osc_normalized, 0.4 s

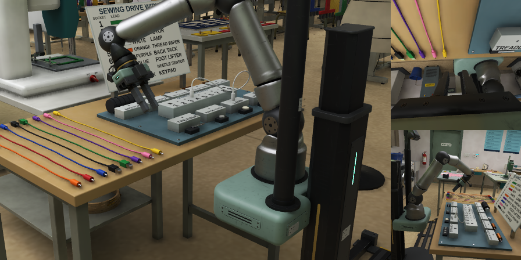R 345 226 122, -62 -6 -78, 8 -100 1, 28. Base. Camera -643 1134 539, 63 -70 -34, -74 -67 1

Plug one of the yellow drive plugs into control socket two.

[-0.002, 0.179, -0.273, -0.005, 0.092, -0.094, 0.49, 0.000, 0.000, 0.000]
